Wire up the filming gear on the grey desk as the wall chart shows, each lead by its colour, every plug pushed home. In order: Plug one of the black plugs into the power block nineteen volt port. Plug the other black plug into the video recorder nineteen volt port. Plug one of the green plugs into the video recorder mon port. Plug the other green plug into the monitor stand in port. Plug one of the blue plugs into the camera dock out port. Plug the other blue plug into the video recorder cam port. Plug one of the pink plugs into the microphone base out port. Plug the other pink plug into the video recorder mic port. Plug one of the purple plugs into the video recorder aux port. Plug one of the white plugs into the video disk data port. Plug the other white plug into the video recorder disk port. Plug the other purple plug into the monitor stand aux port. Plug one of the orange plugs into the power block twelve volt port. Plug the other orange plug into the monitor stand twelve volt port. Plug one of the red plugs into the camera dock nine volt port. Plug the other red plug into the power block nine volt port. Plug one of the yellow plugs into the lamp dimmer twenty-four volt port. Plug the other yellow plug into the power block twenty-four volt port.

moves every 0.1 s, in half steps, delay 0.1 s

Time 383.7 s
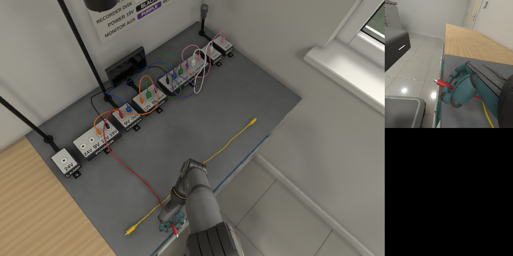C564 R494708265520585451407500462002t515527590i516547591m505537557e514613247

R500418498
R500440500m500501498
R500462500
hold
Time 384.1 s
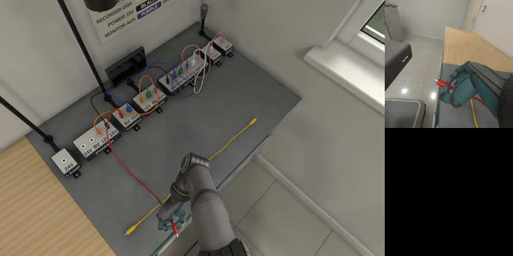C564 R494695264520585451407500463002t515527590i515547592m505537555e518607241

hold
R500496502
hold
hold
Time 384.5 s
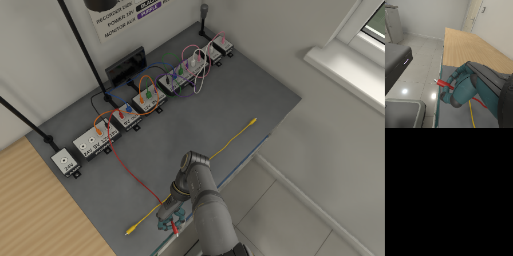C564 R494693264520585451407500463003t515527590i515547592m505538554e518606240

hold
R491486507t500506497i501494497m500500501
R483470517504498502500t502513493i503487492
R467450532509496507500t503521488i505481486
R454436545517494513500t503523485i505479483
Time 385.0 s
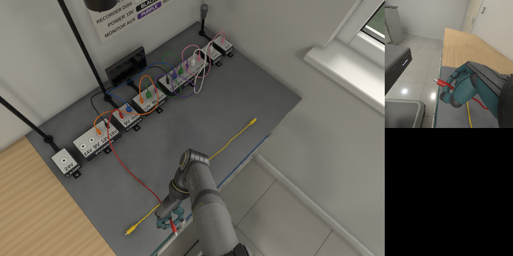C564 R492691266520585452407500462002t515527590i515547592m505538554e518606240

R439436557525494520500t503524485m500500499
R426444568532492527500t502520488i504481486m500500498
R424458570538492531500t502516491i504484489
R426472568542492533500t502517490i504483488
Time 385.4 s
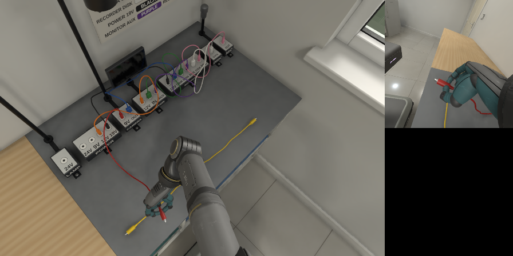C564 R483682275513592464409496459002t515528591i516547592m505538553e518605238

R435484561542494533500t502519488i504481486
R441490556543494534500t503521486i505480484
R446496552543496534500t503523484i505478482
R448496550544496532500
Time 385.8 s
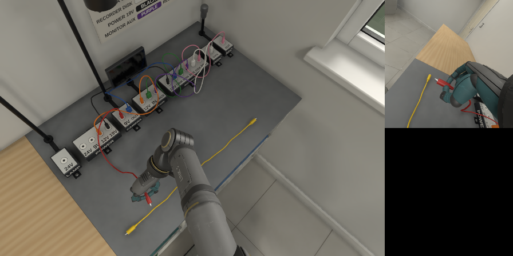C564 R473679285497599485412490454001t515528591i515547592m505538553e518605239

R450498546544498532500
R452498544546500532500
R454500545546500532500
R454500545546502530500
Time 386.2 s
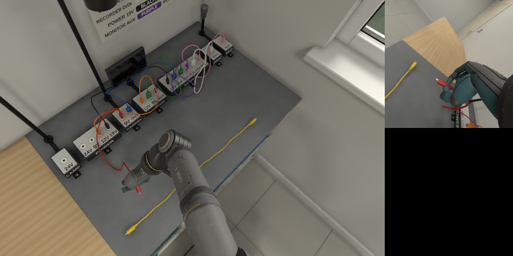C564 R465679293481598507414488450001t515528591i516547593m505538553e518605238

R454500545546502530500
R452502544546504528500t503521486i505480484
R450502546546506528500t503523484i505478481
R448502548548506526500
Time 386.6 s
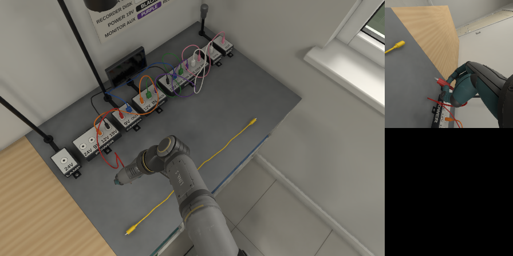C564 R457679300467590530416487448001t515528591i515547593m505538553e519604237

R444502554548508524500
R439502559548508524500
R428502569548510522500
R418504576549510520500
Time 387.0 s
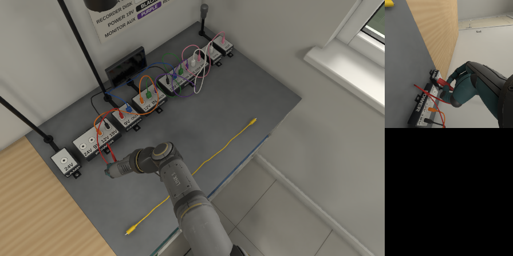C564 R448679309458575552415489448001t515528591i516546592m505538553e518605239

R407506587547510518500
R398512594543508513500
R396526596533506511500
R400540592523504508500
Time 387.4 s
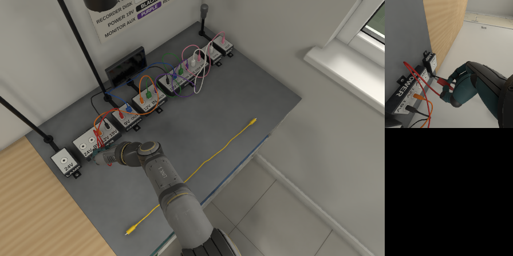C564 R435680323456557570414495450001t515528591i516546592m505538553e512612245

R418556578514504505500
R437564559
R457558539
R474548524
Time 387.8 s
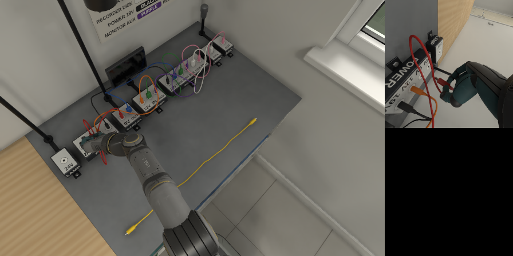C564 R423687335456550575413497451001t515528591i516546592m505538553e504626254

R485530513
Rt502521485i505480483
Rt502518489i504483487m500501499
Rt501513492i503486490
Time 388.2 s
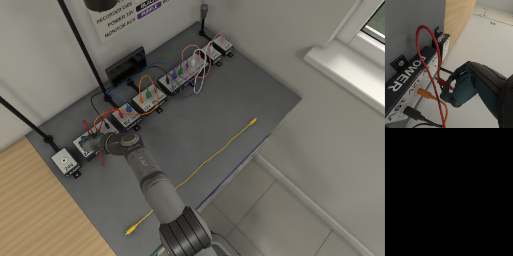C564 R420692337456550575413497451001t515528591i515546592m505538552e502634257

Rt500511494i502488493
hold
Rm500500501
hold
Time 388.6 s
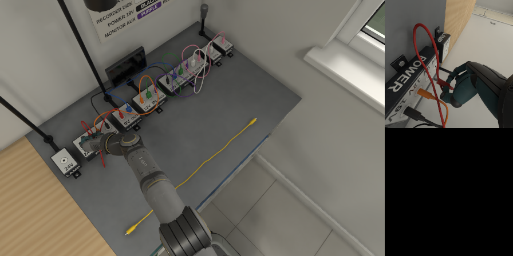C564 R420693337456550575413497451002t515528591i517546593m505539552e502634257

hold
hold
hold
hold
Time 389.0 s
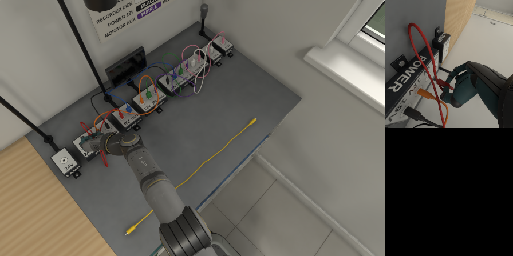C564 R420693337456550575413497451002t514528591i517546593m505539553e502634257

hold
R494506504507500509500
R486512505515502517500t503512494i501489492
R481518509522502524500e508532523
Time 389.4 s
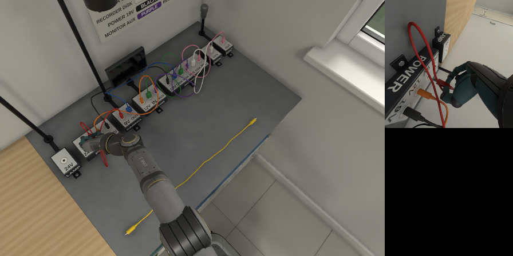C564 R420693337455548575413496451002t514528591i517546593m505539553e502634257

R479520510524504526500
R485520509519504520500t501513494i503487492
R489518507
R496514504
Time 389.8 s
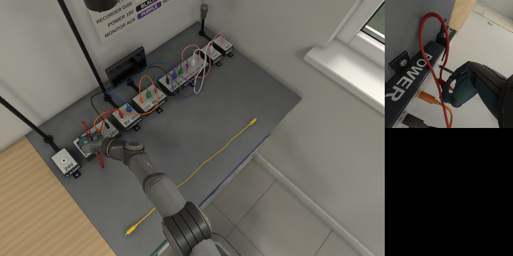C564 R417695339452534581413491452002t515527591i515546593m505539553e502639260

R500510502
R506506496
R510504495
R508504497
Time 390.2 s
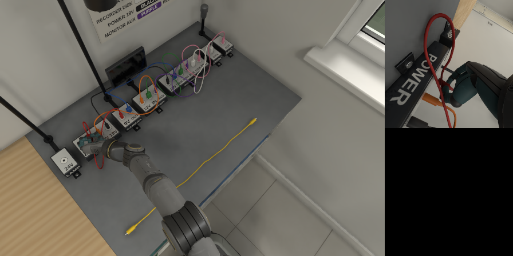C564 R416697339452532581413491452002t515527591i515546593m505539553e502641261

R502504500
R496506504
R496510504
R496510504t502516492i504485490m500499500
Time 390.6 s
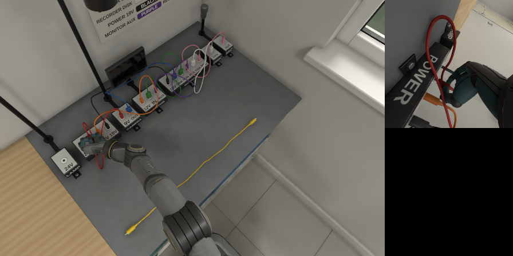C564 R417697339452532581413491452002t515527591i515546593m505539553e502641261

Rt502518490i504483488
Rt503520488i504481486
Rt504522486i505479483
Rt504524484i506478481
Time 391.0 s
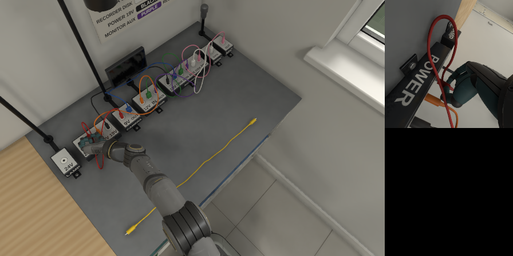C564 R417698339452532581413491452002t514528591i516546593m505538553e502642261

Rt505525483i506477480
R500506500
R500512500
R498520500
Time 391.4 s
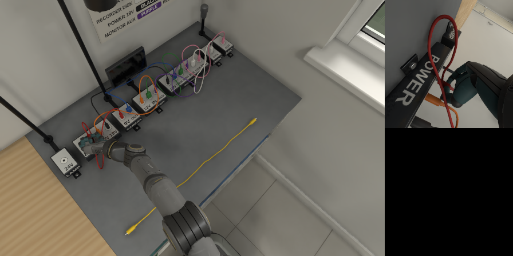C564 R417698339452532581413491452001t514528591i515546593m505538553e502642261

R498526500
R498528500
R500526500
hold
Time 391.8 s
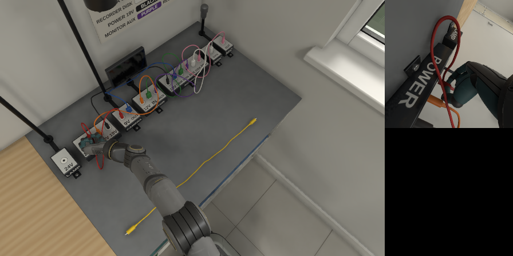C564 R417699339451532581413490452001t512528591i515546593m505538553e502643261

hold
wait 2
R500506502t505523485i505479482m500500501
R500498502t504514492i503488490m500500503
R500494502t502503498i500501497m500499507
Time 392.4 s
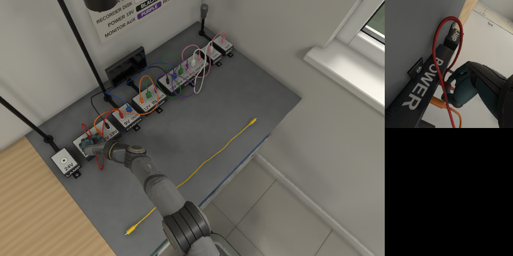C564 R417700339451532581413490452001t512528591i515546593m505538553e502644261

R500488502500502500500t502498500i499506499m500499506
R500480500t502498500i499506499
R500474500m500500502
R500478500t501499500i500502500m500500502
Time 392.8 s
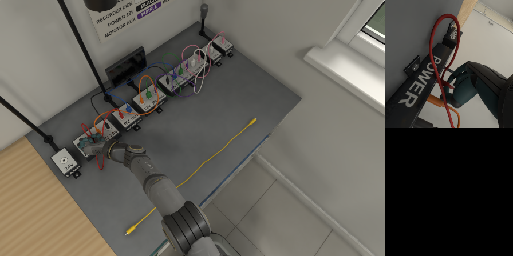C564 R417698339452532582413491452005t515527591i515552592m505536559e502642261

R500486500
Ri500499500m500500502
Rt500501500m500500502
hold
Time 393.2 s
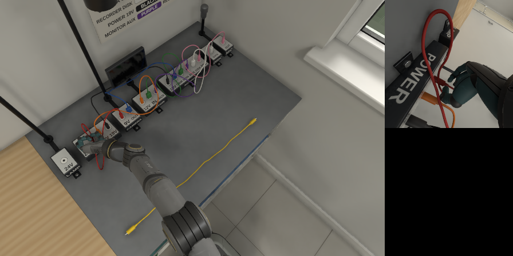C564 R417696339452532582412491453006t515526590i515553592m505536562e502641261

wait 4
R509490485t499495500i499504500
R518480469
R532462448
R543446435496500500500i500502500
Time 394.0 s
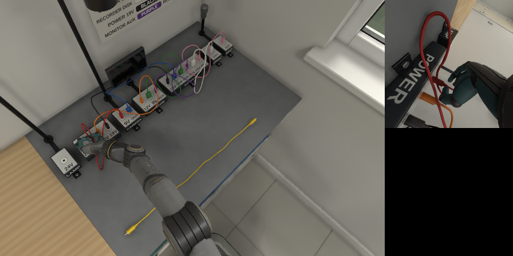C564 R417695338452532582413491452009t515524590i514555592m505536562e503638260

R552424428484500503500
R558410426469502508500
R560412430455504509500
R559426436447506510500
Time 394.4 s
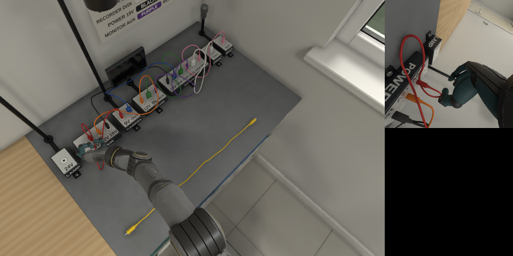C564 R424686327452536580412487453012t514522590i514557592m505536562e508623254

R557446442445506508500
R554464450443506508500
R550476456443508506500
R547484460444508504500
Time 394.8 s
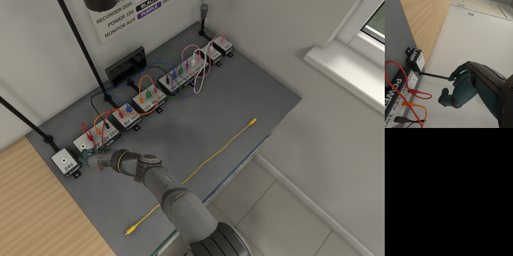C564 R433677318452553570412471462012t514522590i514557592m505536562e516611246

R543490463444510502500
R543494467444510502500
R541498469444512500500
R538500471444514498500
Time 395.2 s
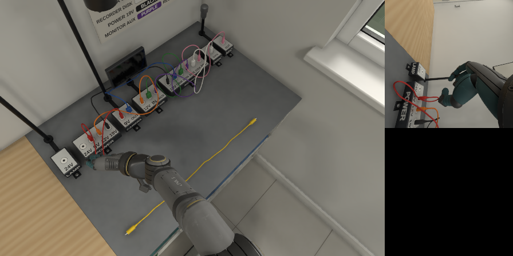C564 R439675311454570554412460476012t514522590i514557592m505536562e521606242

R536500473446516498500
R534500473446516496500
R534502475446518496500
R534502475446518496500
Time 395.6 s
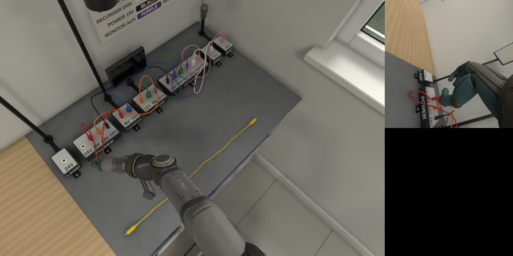C564 R445676306457583535410456495012t514522590i514557592m505536562e524604239

R536504475446520494500
R536504473448520494500
R536504473448522494500
R536504473450524494500
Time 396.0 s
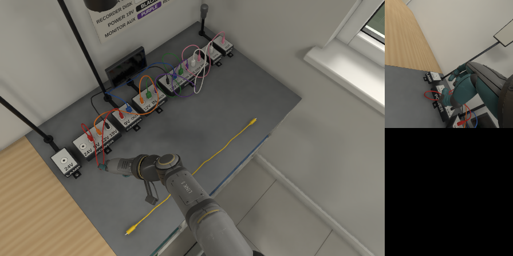C564 R450677301462591515410460516012t514522590i514557592m505536562e525602236

R538506471450524494500
R541506469450526494500
R543506467450528494500
R545506463450528492500
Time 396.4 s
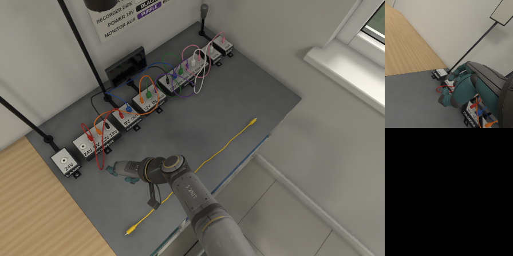C564 R456677296465593495412469536012t514522590i514557592m505536562e527600233

R551508460452530492500
R556510454454530492500
R562512449456530495500
R567512445460530495500
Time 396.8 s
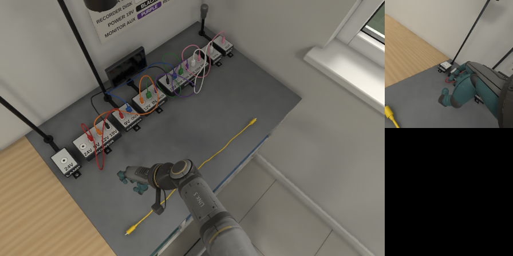C564 R463678289465591477419483556012t514522590i514557592m505536562e529598228

R564510447466526497500
R558508452472522496500
R541506467480514498500
R524504482
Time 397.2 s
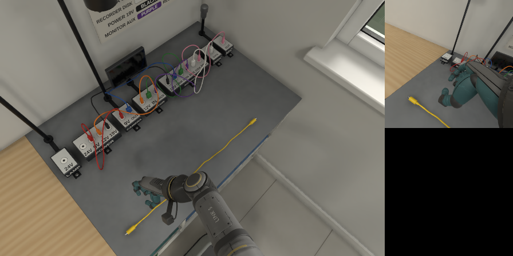C564 R473680281463586466428496569012t514522590i514557592m505536562e532596221

hold
hold
hold
hold
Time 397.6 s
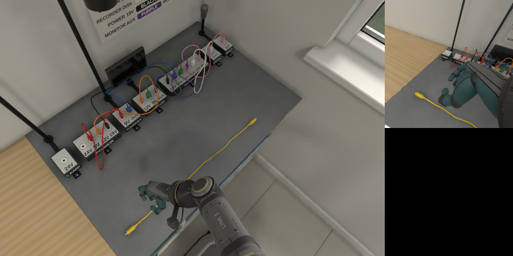C564 R476680278462585463430500572012t514522590i514557592m505536562e534596219

B500504500
B501516500
B501528500
B501533500
B501524500
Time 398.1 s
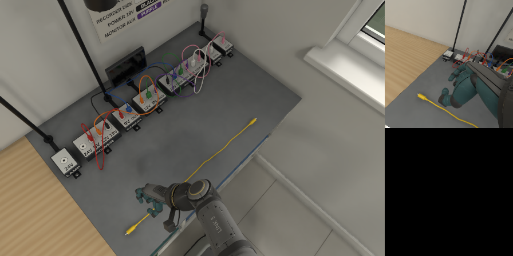C564 R472680275462584463430500571012t514522590i514557592m505536562e529596216

hold
hold
hold
hold
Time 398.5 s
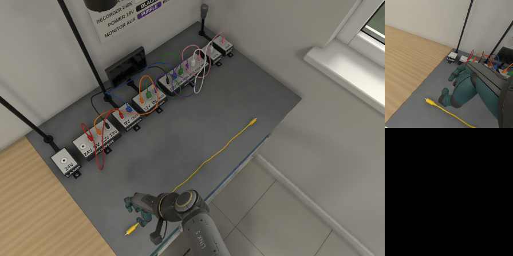C564 R467680271462585463430500571012t514522590i514557592m505536562e525596212

hold
hold
hold
R500514502
R500532502
